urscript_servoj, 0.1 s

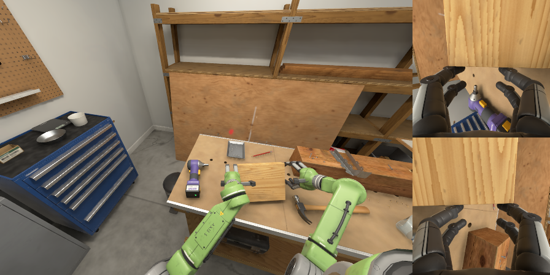R joints 48 -12 56 73 77 -104 -11, 545 -444 120, 77 19 -61, 62 -1 79, 60, tips 18 -40 147, 18 37 147, -18 38 147, -18 -38 147. L joints -49 -13 62 65 -7 -82 67, 544 -154 120, 78 -18 -60, -61 -1 -79, 60, tips 18 39 146, 18 -37 146, -18 -37 146, -18 38 147. Torso joints 744. Base. Camera 119 -7 703, 78 -4 -62, -5 -100 0
servoj([0.8292, -0.2020, 0.9699, 1.2674, 1.3463, -1.8133, -0.1842]) # right
rq_move(133) # right
set_thumb([0.018, -0.040, 0.147]) # right
set_index([0.018, 0.037, 0.147]) # right
set_middle([-0.018, 0.038, 0.147]) # right
set_ring([-0.018, -0.038, 0.147]) # right
servoj([-0.8546, -0.2350, 1.0863, 1.1315, -0.1167, -1.4347, 1.1699]) # left
rq_move(133) # left
set_thumb([0.018, 0.039, 0.146]) # left
set_index([0.018, -0.037, 0.146]) # left
set_middle([-0.018, -0.037, 0.146]) # left
set_ring([-0.018, 0.038, 0.147]) # left
set_torso([0.744])
set_base([0.000, 0.000, 0.0000])

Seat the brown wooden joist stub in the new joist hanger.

servoj([0.8703, -0.2614, 0.9077, 1.3440, 1.4376, -1.6619, -0.3536]) # right
rq_move(134) # right
set_thumb([0.021, -0.036, 0.146]) # right
set_index([0.018, 0.040, 0.147]) # right
servoj([-0.9100, -0.2816, 1.0231, 1.2079, -0.3445, -1.2725, 1.2069]) # left
rq_move(124) # left
set_thumb([0.020, 0.038, 0.146]) # left
set_index([0.018, -0.042, 0.147]) # left
set_middle([-0.018, -0.038, 0.146]) # left
set_ring([-0.018, 0.038, 0.146]) # left
set_base([0.000, 0.000, -0.0001])
